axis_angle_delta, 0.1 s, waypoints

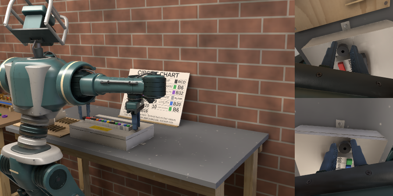R 311 -292 82, 0 0 -100, -95 -31 0, 29. L 310 50 80, 0 0 -100, 89 -46 0, 29. Base. Camera -883 -1242 569, 78 58 -23, 59 -81 -3

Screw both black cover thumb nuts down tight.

right position: 0.2 -0.1 0.1; rotation: 0.00 0.00 1.00 15.4
left position: -0.2 0.0 -0.1; rotation: -0.01 -0.01 1.00 15.6
base: 0.0 0.0 0.0
